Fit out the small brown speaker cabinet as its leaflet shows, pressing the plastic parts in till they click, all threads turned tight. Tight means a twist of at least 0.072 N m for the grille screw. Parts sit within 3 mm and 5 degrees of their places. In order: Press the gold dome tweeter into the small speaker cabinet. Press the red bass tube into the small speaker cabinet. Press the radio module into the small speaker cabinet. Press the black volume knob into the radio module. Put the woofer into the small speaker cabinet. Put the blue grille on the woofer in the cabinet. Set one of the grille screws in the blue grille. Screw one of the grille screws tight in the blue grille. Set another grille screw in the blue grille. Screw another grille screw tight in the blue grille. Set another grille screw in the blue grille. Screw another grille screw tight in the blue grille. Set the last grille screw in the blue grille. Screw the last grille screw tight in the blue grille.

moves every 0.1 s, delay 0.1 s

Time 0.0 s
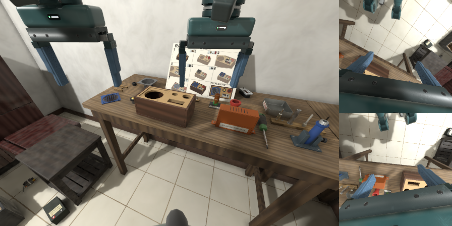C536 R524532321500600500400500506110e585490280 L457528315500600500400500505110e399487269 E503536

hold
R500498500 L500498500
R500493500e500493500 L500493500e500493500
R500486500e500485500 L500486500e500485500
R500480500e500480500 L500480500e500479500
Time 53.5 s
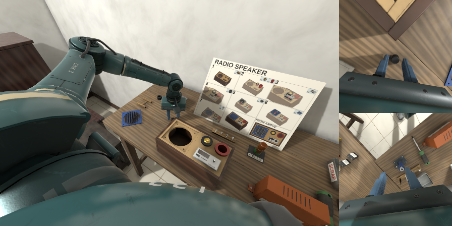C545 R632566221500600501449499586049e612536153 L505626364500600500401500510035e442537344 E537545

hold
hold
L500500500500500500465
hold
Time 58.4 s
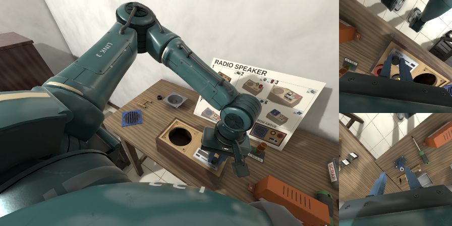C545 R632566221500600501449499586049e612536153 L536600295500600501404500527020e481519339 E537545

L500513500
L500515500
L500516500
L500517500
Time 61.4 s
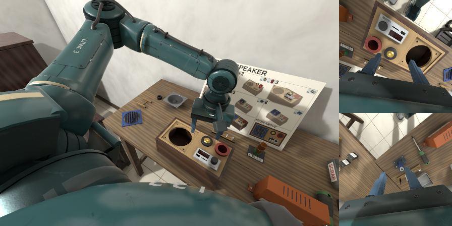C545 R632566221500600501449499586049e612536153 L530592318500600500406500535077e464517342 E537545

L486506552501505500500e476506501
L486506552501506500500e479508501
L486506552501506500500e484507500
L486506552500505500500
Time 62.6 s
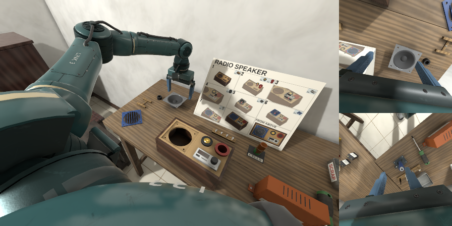C545 R632566221500600501449499586049e612536153 L512600384500600500417500556110e451528344 E537545

L492516532501505500500
L495519523501505500500
L498520512500506500500
L500517504500505500500
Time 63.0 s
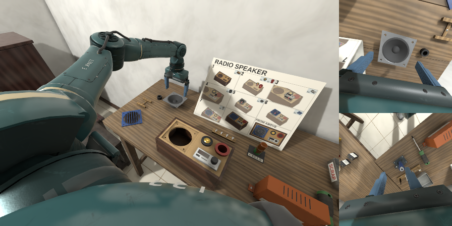C545 R632566221500600501449499586049e612536153 L509606397500600500422500563110e457534345 E537545

L500510500501503500500
L500503500
hold
hold
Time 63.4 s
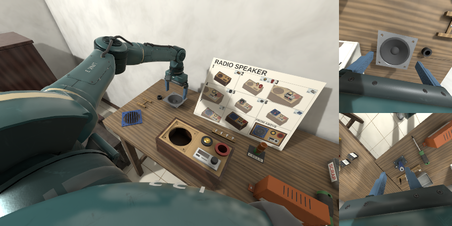C545 R632566221500600501449499586049e612536153 L509610397500600500425499566110e458537345 E537545

hold
L499510496500499500500
L498519493
L499521495500498500500
L500515499
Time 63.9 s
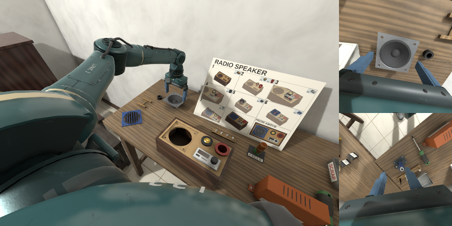C545 R632566221500600501449499586049e612536153 L509614396500600500424499565110e457538345 E537545

L501508500
L500503500
hold
L500500500500500500460
L500500500500500500460
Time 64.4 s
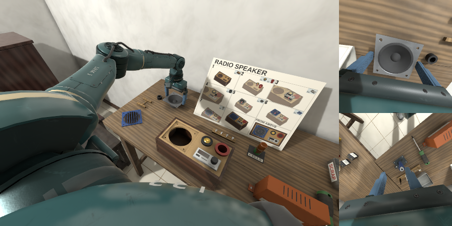C545 R632566221500600501449499586049e612536153 L509618395500600501423499564110e458540345 E537545

L500500500500500500460
L500500500500500500490
L500500500500500500490
L500500500500500500490
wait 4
L500485500e498490501
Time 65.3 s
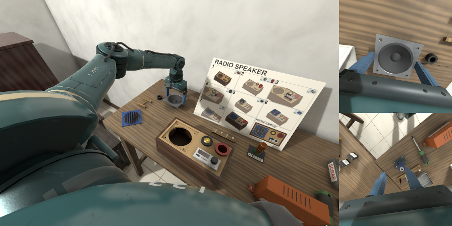C545 R632566221500600501449499586049e612536153 L509618395500600501423499564105e458540345 E537545

L500470499e496482501
L500454499e492476500
L500448495500499500500
L501449485
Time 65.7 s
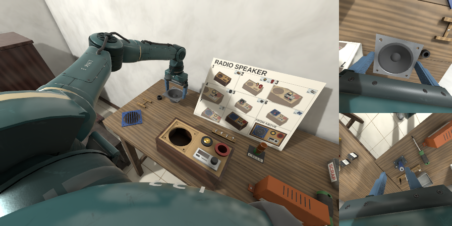C545 R632566221500600501449500586049e612536153 L509605395500600501423499564105e456534345 E537545

L502456472
L501471459
L502483450499499500500e475487494
L502491447e478490494
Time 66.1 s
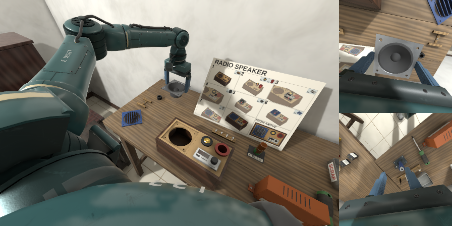C545 R632566221500600501449500586049e612536153 L509590381500600501422499563105e447526343 E537545

L502494445e480492494
L502495445500499500500
L503495445
L503495445
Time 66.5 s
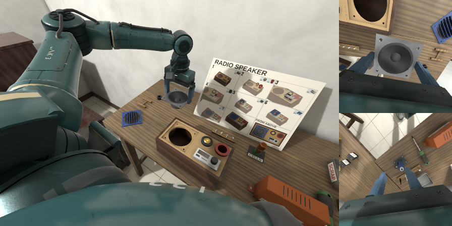C545 R632566221500600501449500586049e612536153 L510587358500600501421499562105e438522341 E537545

L503496446
L502497450499499500500e500495499
L502497455e503492499
L502499462
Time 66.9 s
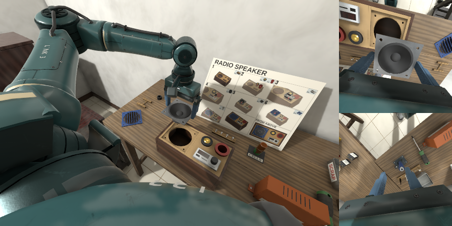C545 R632566221500600501449500586049e612536153 L510586336500600501421499561105e437521340 E537545

L502502468
L501507478499499499500
L501510488
L500507495
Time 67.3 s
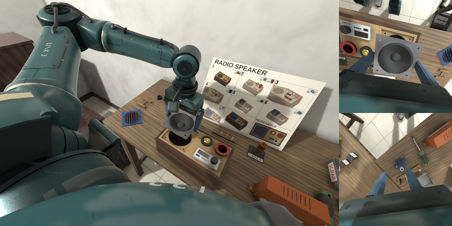C545 R632566221500600501449499586049e612536153 L511588324500600500420500560105e439519340 E537545

hold
hold
hold
hold
L501507500
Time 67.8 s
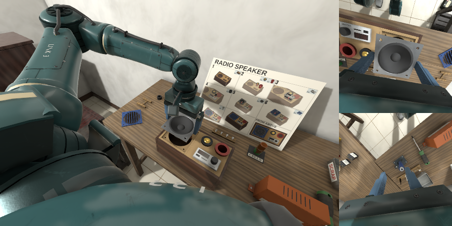C545 R632566221500600501449500586049e612536153 L511589324500600500420501560105e439520341 E537545

L501515499
L500520499500500501500
L499519499
L500518500e505505502
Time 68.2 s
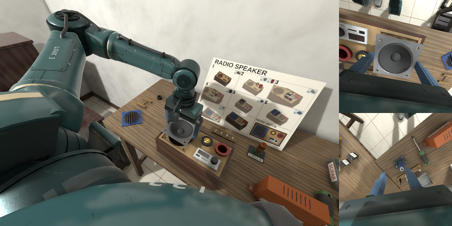C545 R632566221500600501449500586049e612536153 L511596323500600500420500560105e441522342 E537545

L500516500e506503501
L500512500
L500508499
L500503500
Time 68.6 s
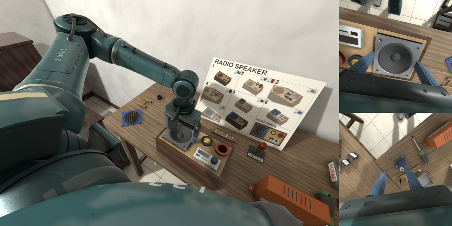C545 R632566221500600501449500586049e612536153 L511603323500600500420500560105e442524342 E537545

hold
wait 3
L500498499500501500500
hold
hold
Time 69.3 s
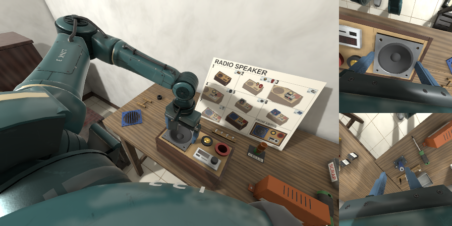C545 R632566221500600501449500586049e612536153 L511603323500600500421500561105e443525342 E537545

L500499500
hold
hold
L500500500
L500502500500500500510
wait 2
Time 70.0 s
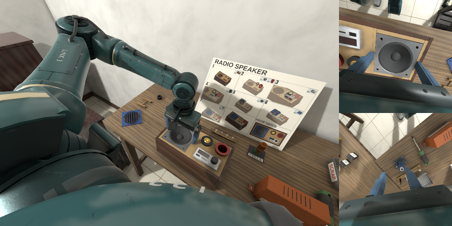C545 R632566221500600501449499586049e612536153 L511604323500600500421500561110e443525343 E537545

hold
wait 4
L493491505500503500500
L485482511500509500472
L474483520500519500500
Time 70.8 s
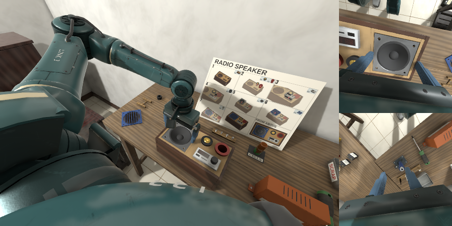C545 R632566221500600501449499586049e611536153 L509601325500600500423500564110e441525342 E537545

L464490528500528500500
L458495532500532500500
L457497533501533500500e455511478
L457498534501533500500
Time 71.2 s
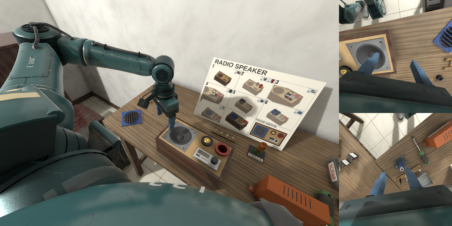C545 R632566221500600501449499586049e612536153 L494597337500600500454500589082e423528336 E537545

L457499534501533501500
L457499534500534501500
L457498534500534501500
L457498533501533501500
